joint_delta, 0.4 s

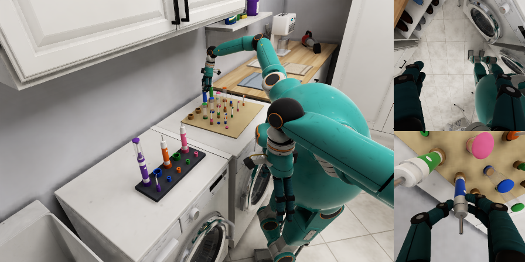R joints 72 120 -88 77 -49 61 43, 322 -704 139, 27 4 -96, -19 98 -1, 19, tips 0 -18 145, 12 18 147, -12 18 146. L joints 70 112 -20 136 -49 100 -34, 246 312 277, 0 1 -100, 0 -100 -1, 126, tips 0 75 145, 12 -74 147, -12 -74 147. Torso joints 465. Base. Camera 446 726 772, -3 -83 -55, -99 8 -7

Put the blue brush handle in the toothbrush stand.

R561508484495469537516485t500509497i500492498m500494498 L500502500500501499498500 B500500500
